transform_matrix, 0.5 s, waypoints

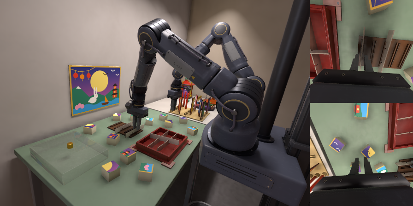R 440 -130 118, 0 0 -100, 0 100 0, 14. L 523 120 40, 0 0 -100, 100 7 0, 14. Base. Camera 27 704 404, 53 -80 -27, -81 -58 10
right matrix: -1.000 -0.002 0.000 0.440 -0.002 1.000 0.005 -0.130 0.000 0.005 -1.000 0.118; gripper: 0.014
left matrix: -0.068 0.998 -0.005 0.523 0.998 0.068 0.001 0.120 0.001 -0.005 -1.000 0.040; gripper: 0.014
base: 0.000 0.000 0.000

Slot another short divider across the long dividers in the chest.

right matrix: -1.000 -0.002 0.000 0.440 -0.002 1.000 0.004 -0.130 0.000 0.004 -1.000 0.118
left matrix: -0.060 0.998 -0.005 0.523 0.998 0.060 0.001 0.120 0.001 -0.005 -1.000 0.033; gripper: 0.000
